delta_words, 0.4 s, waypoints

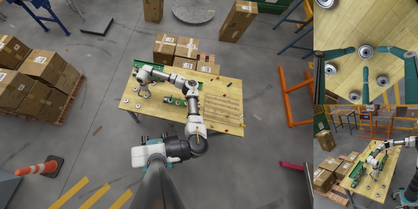R -112 998 490, 0 100 0, -4 0 -100, 61, tips 0 -37 199, 32 19 199, -32 19 199. Base. Camera 1047, 0 93 36, 100 0 0

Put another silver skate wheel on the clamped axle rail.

R down 28t500500500i500500500m500500500 B500501500
